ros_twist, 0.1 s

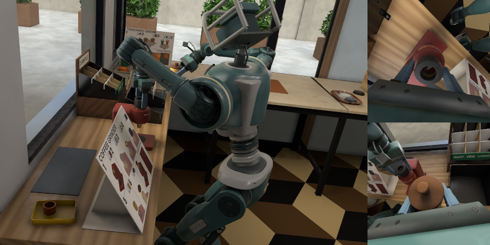R 431 -244 306, 54 54 -64, 70 -71 0, 57. L 463 -29 210, 0 -1 -100, -82 57 0, 69. Base. Camera -373 1207 794, 40 -82 -41, -87 -48 11

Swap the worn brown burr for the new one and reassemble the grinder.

right_twist: {linear: {x: 0.000, y: 0.000, z: 0.000}, angular: {x: 0.00, y: 0.00, z: 0.00}}
right_gripper: {position: 0.042}
left_twist: {linear: {x: 0.000, y: 0.000, z: 0.000}, angular: {x: 0.00, y: 0.00, z: 0.00}}
left_gripper: {position: 0.069}
cmd_vel: {linear: {x: 0.000, y: 0.000}, angular: {z: 0.00}}
